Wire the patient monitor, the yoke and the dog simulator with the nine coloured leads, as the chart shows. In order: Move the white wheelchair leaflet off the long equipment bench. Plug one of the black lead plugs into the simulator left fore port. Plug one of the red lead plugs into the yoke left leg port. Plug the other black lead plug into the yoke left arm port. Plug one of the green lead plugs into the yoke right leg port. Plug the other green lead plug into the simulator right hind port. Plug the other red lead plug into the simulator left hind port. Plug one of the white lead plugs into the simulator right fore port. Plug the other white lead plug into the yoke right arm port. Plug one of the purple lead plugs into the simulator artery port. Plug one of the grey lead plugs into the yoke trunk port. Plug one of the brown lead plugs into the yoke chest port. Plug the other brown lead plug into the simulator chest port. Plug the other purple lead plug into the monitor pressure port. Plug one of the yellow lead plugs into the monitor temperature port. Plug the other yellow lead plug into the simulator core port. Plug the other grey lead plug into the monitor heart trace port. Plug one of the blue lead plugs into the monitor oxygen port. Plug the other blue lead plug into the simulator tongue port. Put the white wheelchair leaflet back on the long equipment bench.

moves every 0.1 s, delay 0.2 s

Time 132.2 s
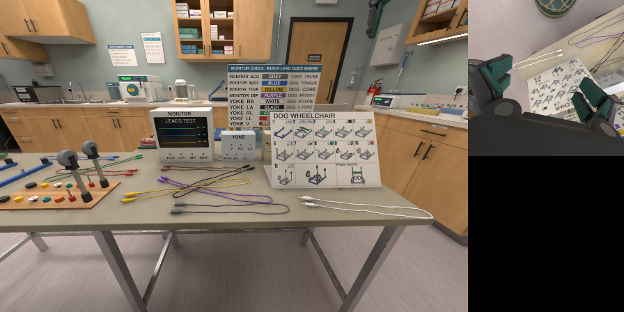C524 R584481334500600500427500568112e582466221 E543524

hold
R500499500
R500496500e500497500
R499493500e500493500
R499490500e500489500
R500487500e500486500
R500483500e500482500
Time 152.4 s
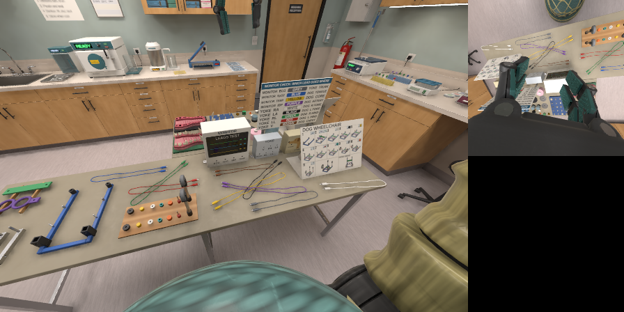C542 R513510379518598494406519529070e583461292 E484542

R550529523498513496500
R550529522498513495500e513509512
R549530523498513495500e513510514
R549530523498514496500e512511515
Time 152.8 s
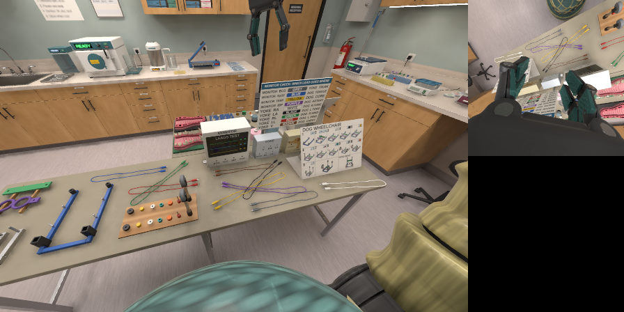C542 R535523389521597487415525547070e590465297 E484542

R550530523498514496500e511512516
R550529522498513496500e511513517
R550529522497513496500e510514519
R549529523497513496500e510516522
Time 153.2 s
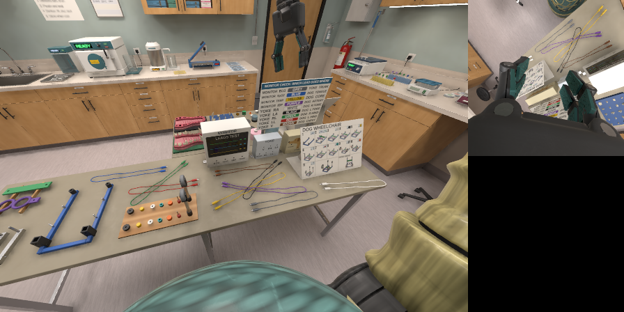C542 R557537399523595478428532562070e595471303 E484542

R549530523497513496500e509518523
R550530523497514496500e509519524
R550529523497514497500e509521525
R549529523497513497500e508523526
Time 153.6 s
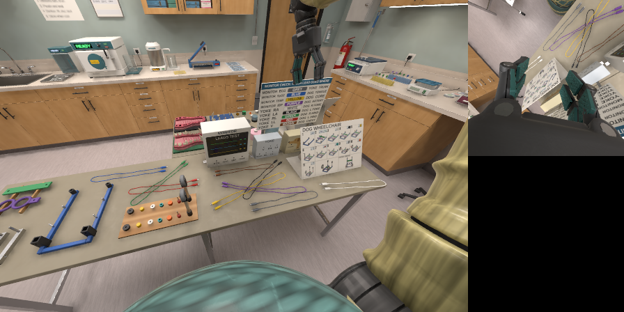C542 R580550409523592469444539573070e600479314 E484542

R549530523497513497500e508527528
R548530524497512497500e507530530
R548531525497512498500e506533532
R545532527497511498500e504537534
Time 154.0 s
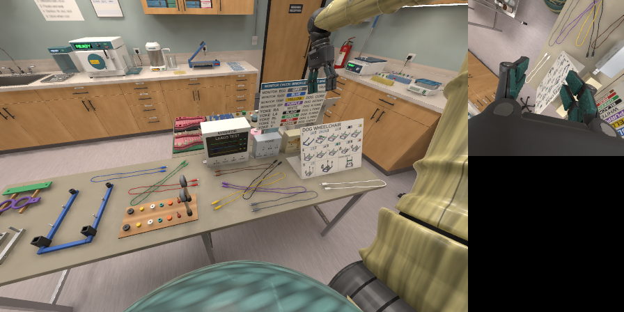C542 R604565420518589458464545581070e604490326 E484542

R543533529497509498500e503542536
R538534532498506499500
R534534533499504499500
R528532532
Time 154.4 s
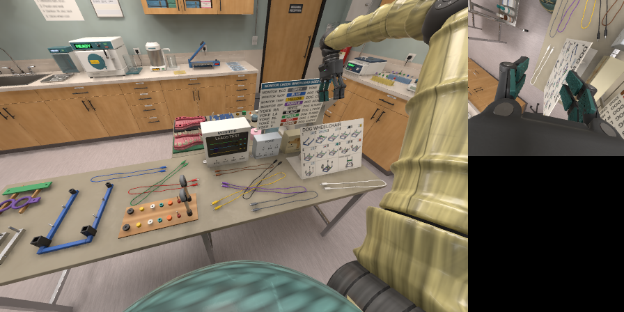C542 R622578430513587452476550583070e605509342 E484542

R522529530
R518526527
R515522524
R510516518
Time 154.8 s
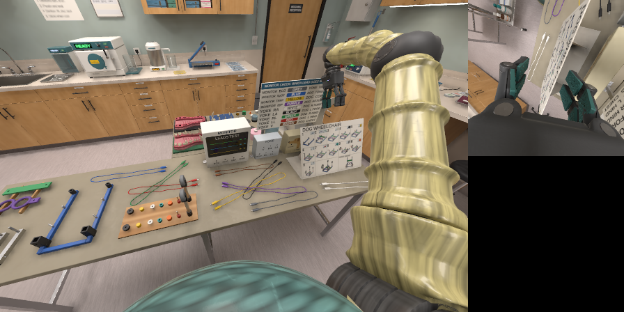C542 R634592444512586451478551583070e602531356 E484542

R504507509
R499500502
hold
hold
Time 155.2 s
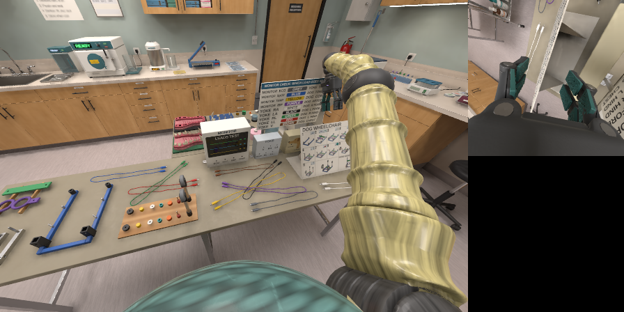C542 R639598450512586451478550584070e599543361 E484542

hold
R501506497500500500475
R501511493500501500500
R502516489
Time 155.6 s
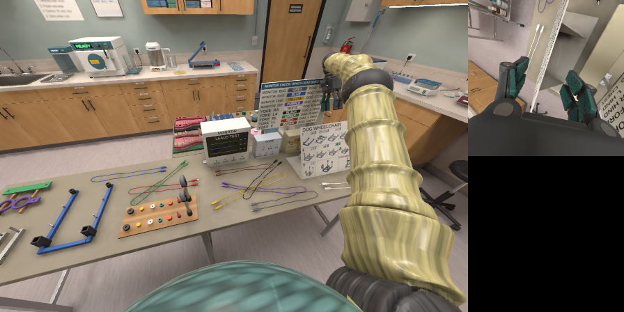C542 R638598450513586451478550584070e600542361 E484542

R502521487
R502525486e517488488
R503526485e517490488
R504526485
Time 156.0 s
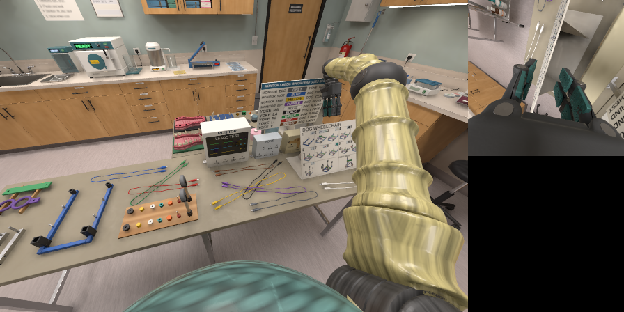C542 R640606445513586451479550584045e605537357 E484542

R503523486
R501518489500501500500
R501512492
R501506496
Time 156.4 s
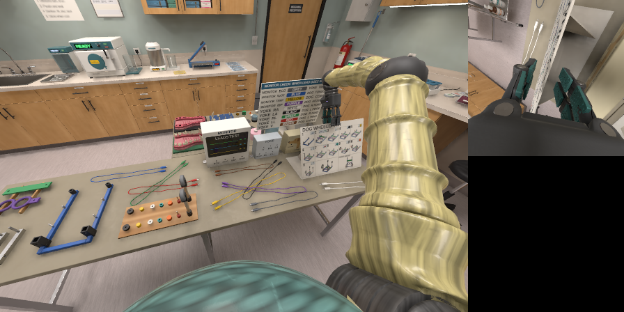C542 R641618439512586451479551584045e610534354 E484542

R500501498
hold
R499499499501500500460
R499499499501500500460
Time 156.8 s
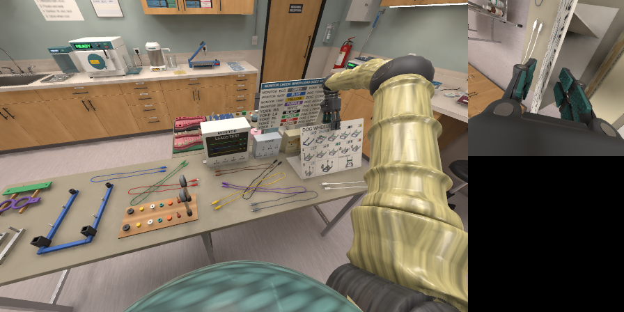C542 R642620438512586451479550584045e611534353 E484542

R499499499500500500460
R499499500500500500467
hold
hold
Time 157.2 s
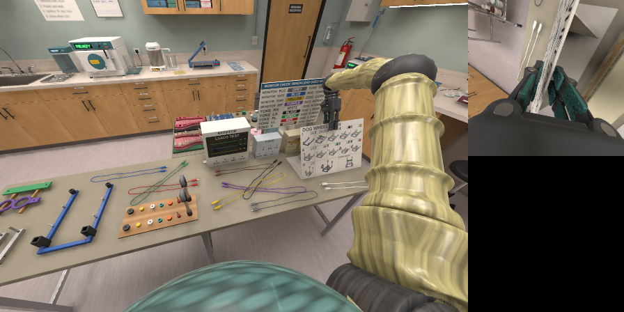C542 R641620438512587452479550584002e611534353 E484542

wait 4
R499499499
hold
hold
R500493499499500500500
R500486498
R499478497498500499500
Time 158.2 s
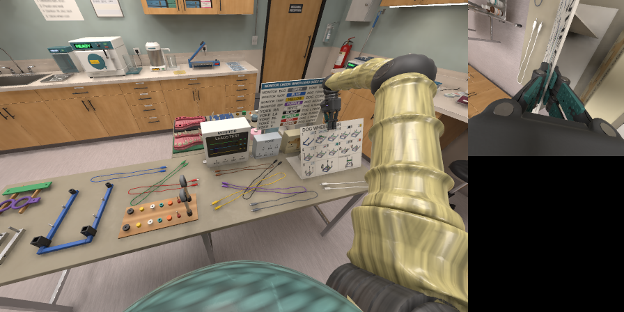C542 R641620437512587452479550584003e611533353 E484542

R500473493497500499500
R504468480498502499500
R510467464499504499500e523464468
R517474450500507500500
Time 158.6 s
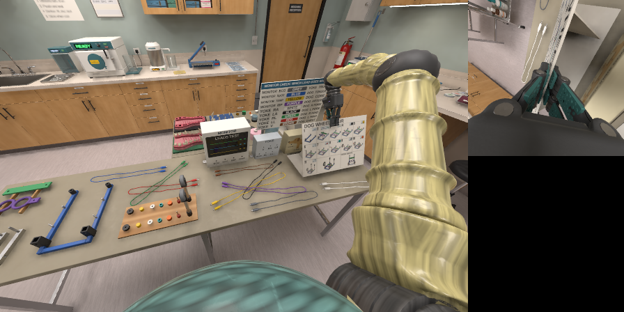C542 R642611435512585449480552583003e611527349 E484542

R522485443500511501500
R523494442499514501500e538475454
R524498443498515500500e537482454
R523498441499515500500e534483453
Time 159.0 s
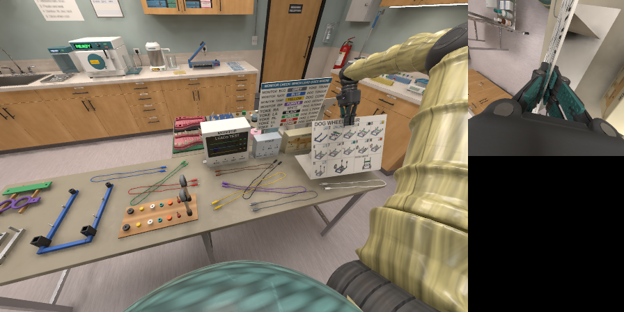C542 R650602414505586449491552585003e627512329 E484542

R522498440499515500500e524480454
R519498439499515500500e501469465
R516498438499516500500e478459478
R512495437498516499500e464458489
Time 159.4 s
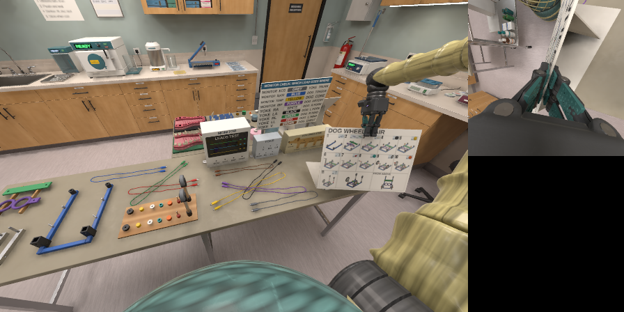C542 R659603388493585448510552585003e635501309 E484542

R507493436498516498500e457464499
R502493435498516498500e454472509
R499493435498516498500e456482517
R496493435498516497500e459492526
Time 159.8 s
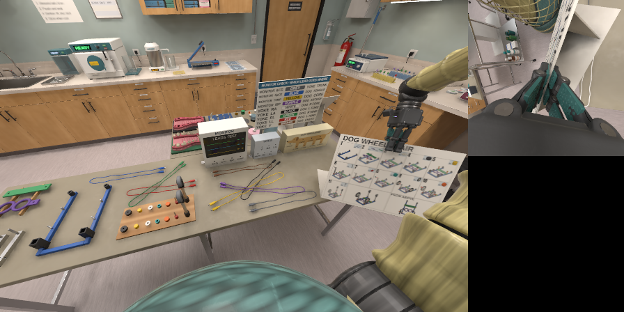C542 R661604360478585452530553580003e611482302 E484542

R495495436498516498500e463502534
R494496438498517498500e477508530
R494498438497517499500e489512525
R494500438498518500500e499510514
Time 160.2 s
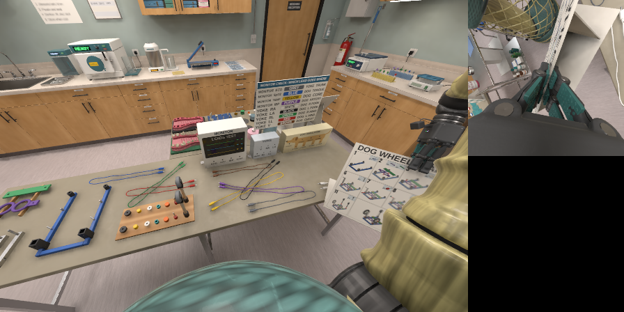C542 R661602332467585459550552569003e591475308 E484542

R494503439498518500500e505507507
R494506441498518501500e501506509
R492509443498519501500
R486515446498518501500e506502500
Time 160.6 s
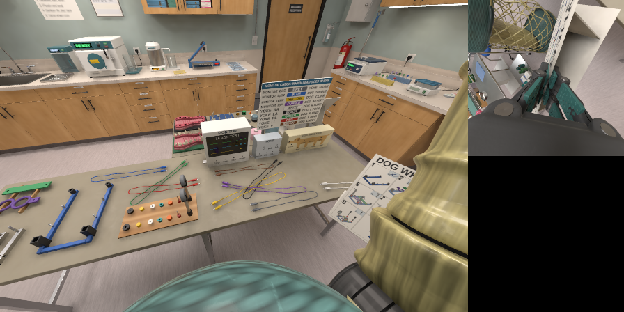C542 R662600307459586470568551553003e595475313 E484542

R480522447498516500500e510513513
R480535458498513500500e523521517
R484548472498509500500
R492557484499504501500
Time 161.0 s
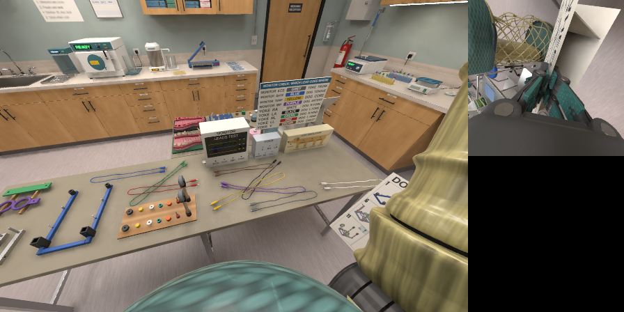C542 R653610283451585481579552533003e596478314 E484542

R500562493
R504565499499501501500
R501563501
R497560500500500500500
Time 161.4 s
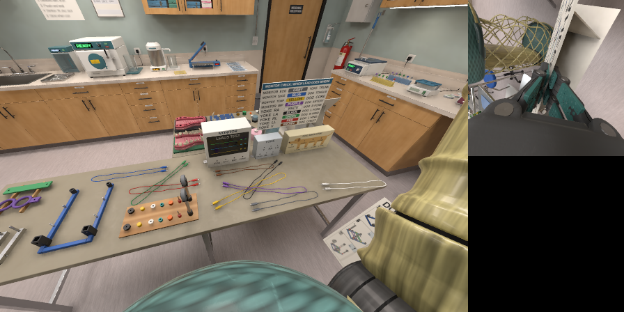C542 R652636278450585483580553527003e618492317 E484542

R496558499e545540497
R496558499e546544495
R496559500e545549495
R497560500
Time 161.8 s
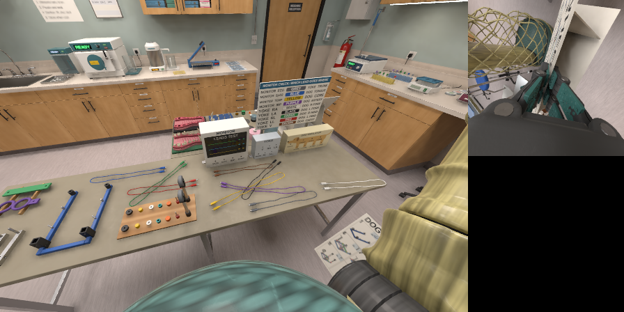C542 R650664277450585483580553527003e633508315 E484542

R498561499
R499562499
R500562500
R500562500e534559485
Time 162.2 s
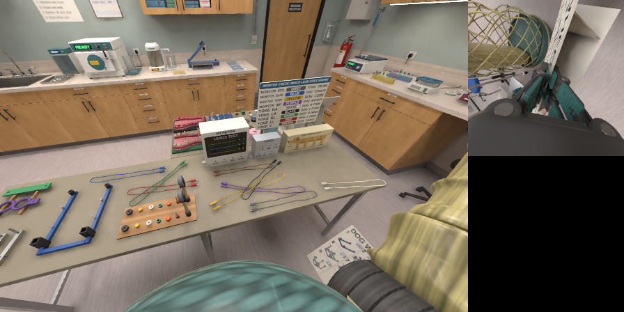C542 R649691277450585483581553527003e651530313 E484542

R500562500
R500562500
R501561500e527558473
R500561500e526558467
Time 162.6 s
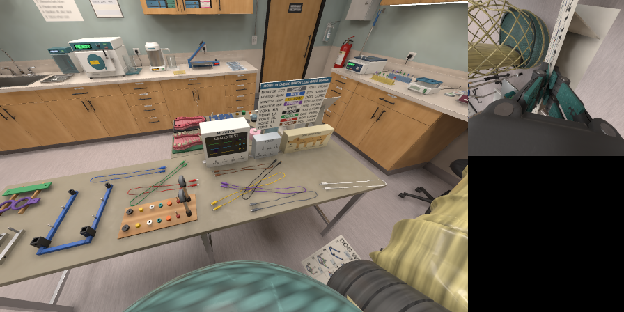C542 R650719277450585483580553527003e664555307 E484542

R499560500e524559462
R499554500
R498547500
R499542500
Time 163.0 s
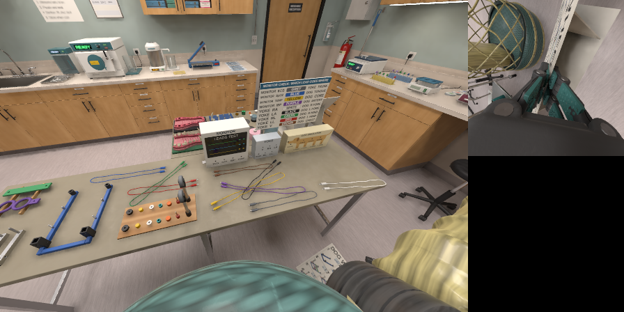C542 R649747277450585482580553527003e673579291 E484542

R499541499
R499542499
R497545499
R496548499
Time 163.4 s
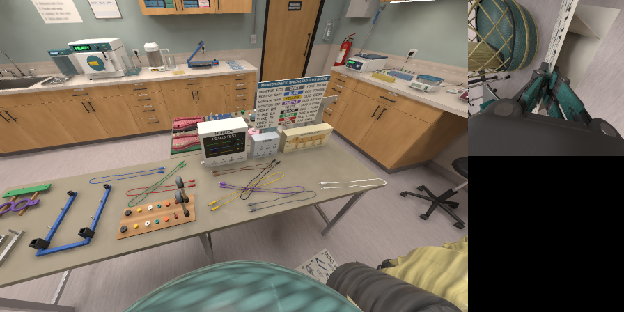C542 R646767276450585482580553527003e674599267 E484542

R497552500
R498556500
R498558500
R498552500501500499500
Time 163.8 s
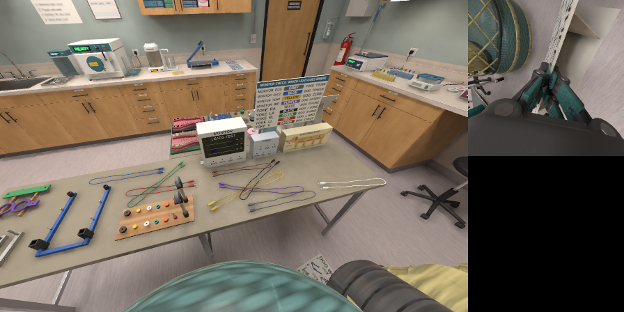C542 R645790276449585483580553527003e668625253 E484542

R498544501501500498500e467564487
R500533501501500498500
R500524500501501498500
R501517500
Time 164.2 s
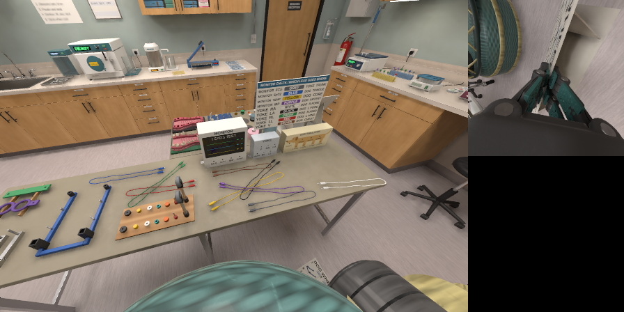C542 R645812276451585483581552527003e659647249 E484542

R501514500500500499500
R501510501
R500506500
R501503500
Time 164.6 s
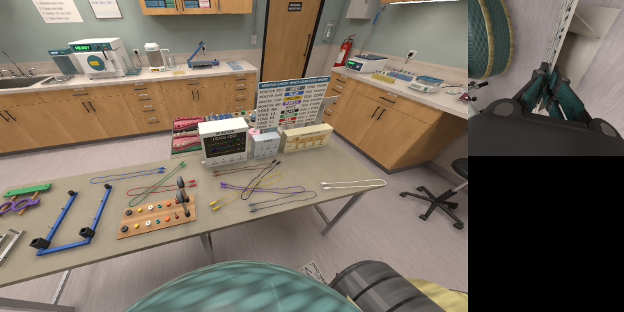C542 R648819277453587484582550527003e657654249 E484542

hold
hold
R500504500500500500540
R500503500500500500540
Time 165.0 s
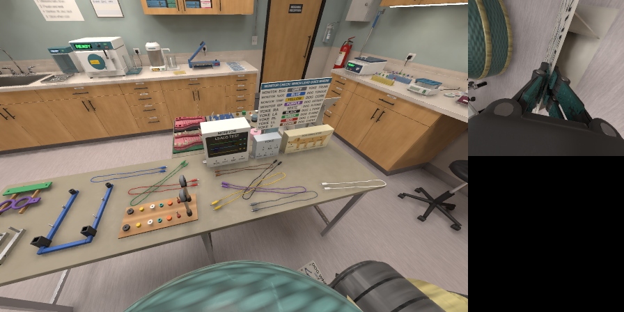C542 R653819278453587484582550527003e660657251 E484542

R499502500500500500540
R500500500500500500540
R500498500500500500518
hold
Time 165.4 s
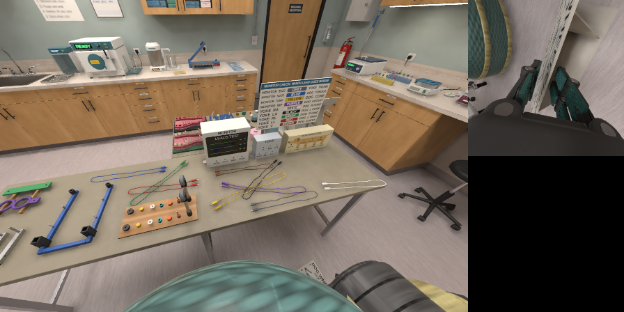C542 R652821278452586484582550527057e658658250 E484542

R501496500500500500510
R505492501
R508486503
R511480504
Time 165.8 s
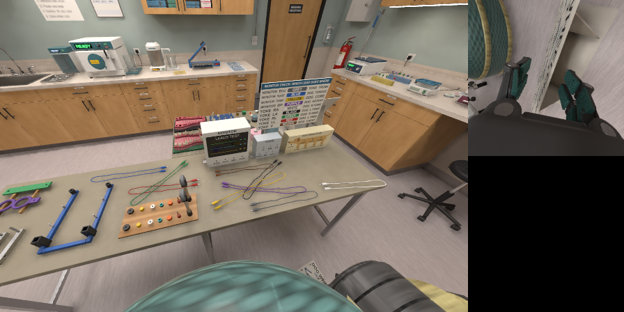C542 R653819278452586484582550527070e660656251 E484542

R513475505
R514472505
R516470504
R518467506
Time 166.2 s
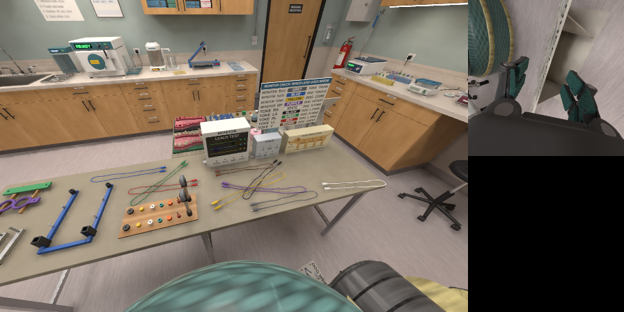C542 R657810280453587484582550527070e666646252 E484542

R517468506
R513474505
R508483502
hold
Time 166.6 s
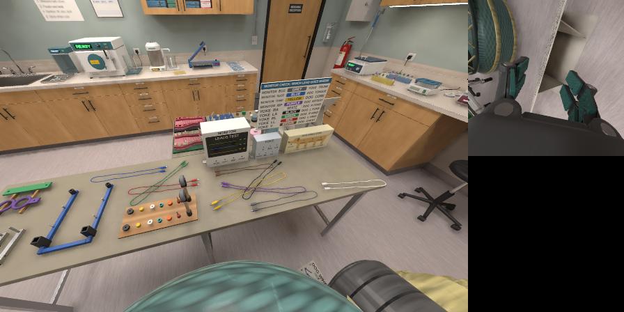C542 R664797282453587484582550527070e672633254 E484542

hold
hold
hold
R499486500
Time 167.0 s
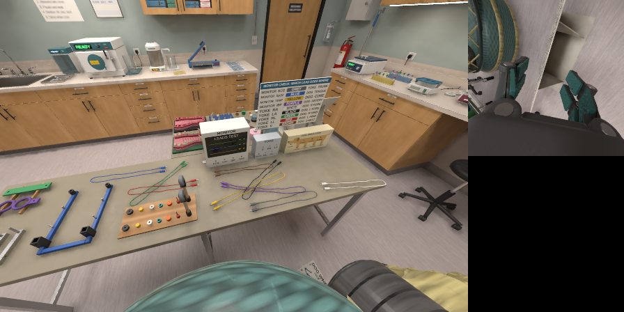C542 R664795282452586484582550527070e671631254 E484542

R499472500e509475502
R500459500
R499452499
R499448500501500500500e508449533
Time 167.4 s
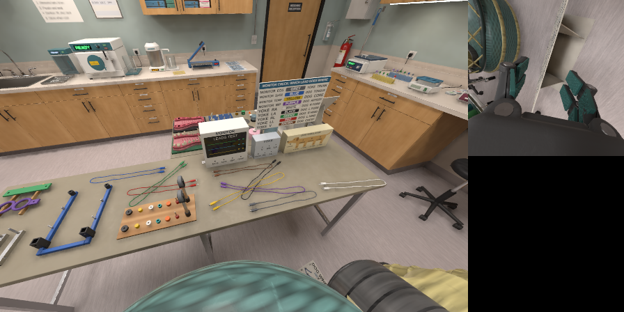C542 R662787281452586484582550527070e674618256 E484542

R499447499e503449542
R500448500500500500500
R499451499500499500500
R499453500501498500500
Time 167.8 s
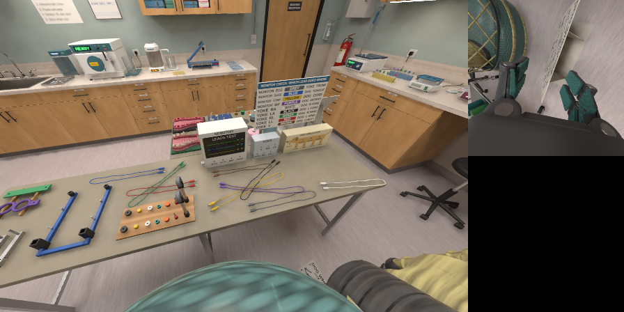C542 R660766281453587484582549527070e673591276 E484542

R498453502501497500500
R497448503502494498500e486465530
R497443502502491497500e485459525
R497440501503488495500
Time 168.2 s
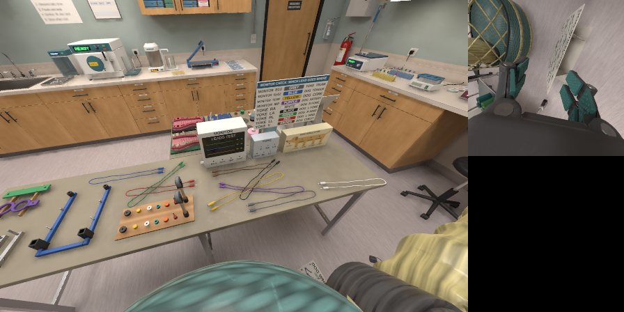C542 R660746280456588483583547531070e664569298 E484542

R498439500504486494500
R498438501505484493500
R499438500505484493500
R500437500505484494500
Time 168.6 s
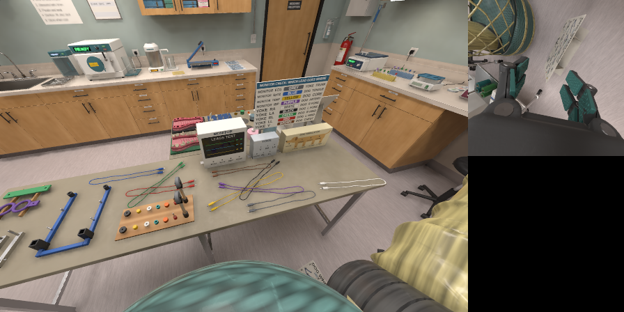C542 R659717280470593480578536550070e653542306 E484542

R500438501506484494500e480451491
R501439502506483494500e480451484
R501439501506483495500e478452480
R502439502507484495500e476452477
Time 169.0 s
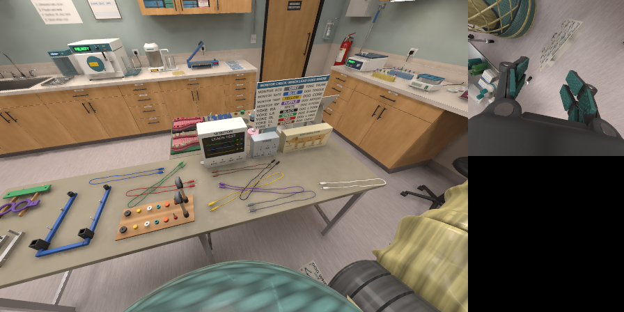C542 R660692280482597482569525568070e642513301 E484542

R502440503507484495500e474453472
R498441508507482496500e471455471
R494445515507481497488e465458477
R487453527507481498500e463464485
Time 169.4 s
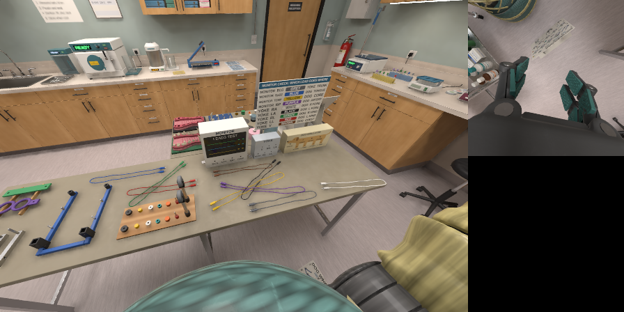C542 R663665282495599490551512585070e631487290 E484542

R480463537506481499500
R475477545504482500500
R469488548502483500500
R463495549502485500500
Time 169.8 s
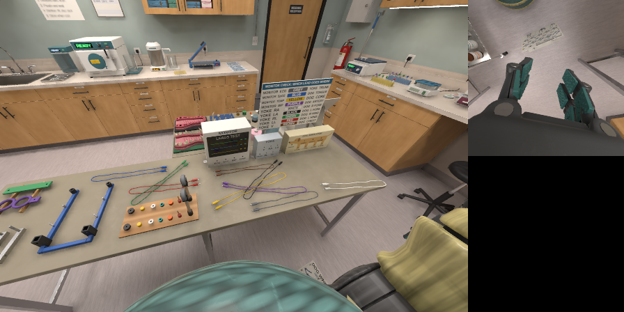C542 R658645295500600498525501597058e617473287 E484542

R460500550501487500500
R461503549501489500500
R463505550501489500500
R463505551501488501500
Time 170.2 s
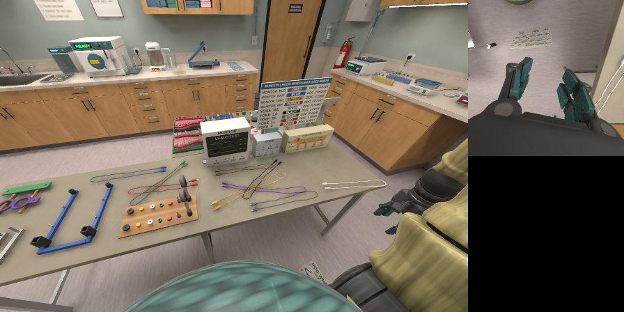C542 R642643317501600499504501600058e605473300 E484542

R462503551501488501500
R461503550501488500500
R462504550501488500500
R462504551501489501500
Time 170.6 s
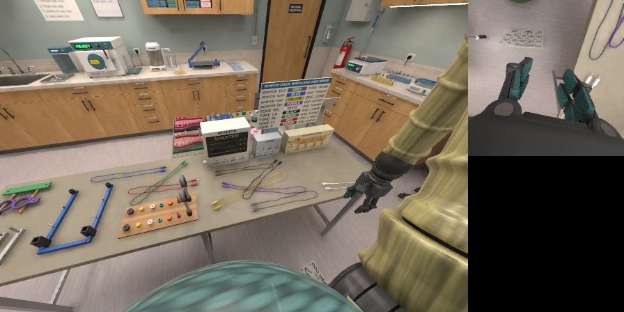C542 R626646338502600499486501599058e591475314 E484542

R462504551502489501500
R462503550502488501500
R462503550501488500500
R463503551501488500500
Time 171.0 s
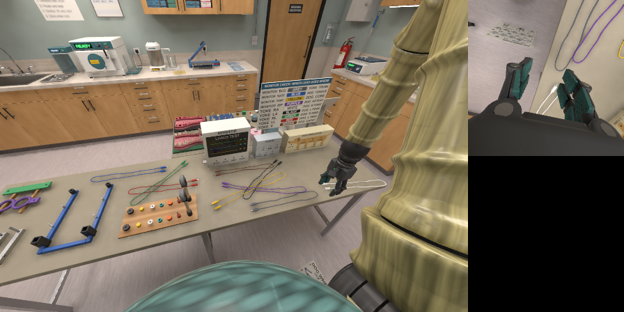C542 R609648360502600500469501595058e578479325 E484542

R462504552501488501500
R462504551501488501500
R462504550501488500500
R462503550501489500500e480516517
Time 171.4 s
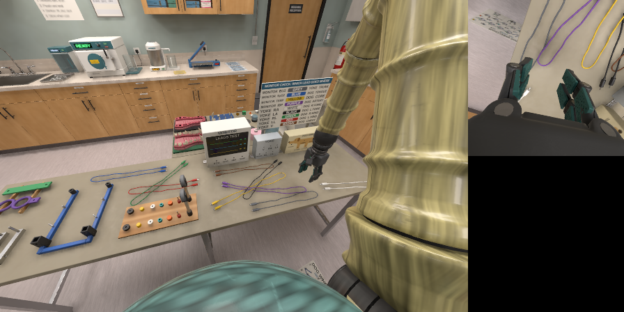C542 R593650382502600500453501588058e565486335 E484542

R462503551502489500500e483517517
R463503551502488500500e482518517
R464505549501488501500e481521518
R467511544501490501500e484524519
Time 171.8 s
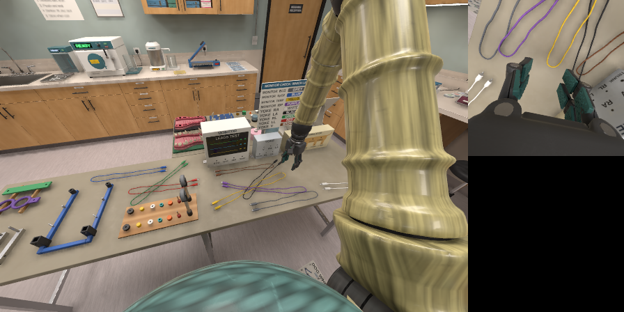C542 R576652403502600501438501579058e555493343 E484542

R473518536501492500500e489526520
R486522521501495500500
R496521507
R501513501
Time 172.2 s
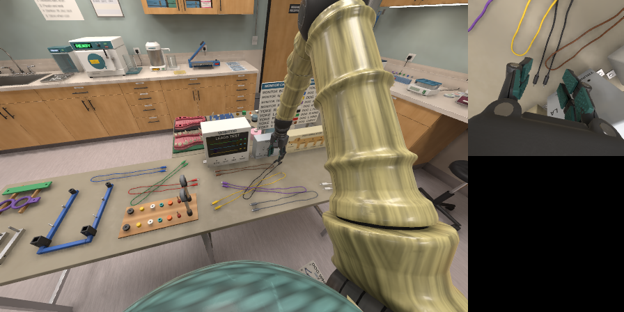C542 R563660421502600501427501569058e549504351 E484542

hold
hold
hold
hold
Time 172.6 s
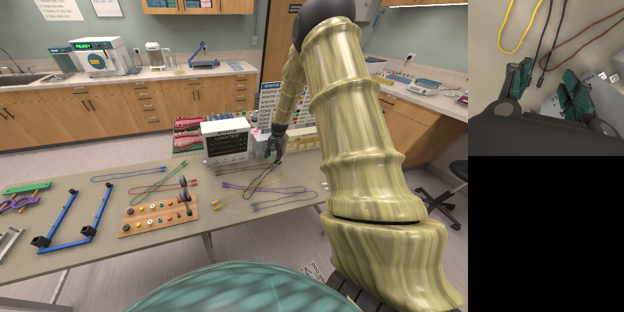C542 R563664421502600502427500569058e550507353 E484542

hold
hold
R500499500
hold
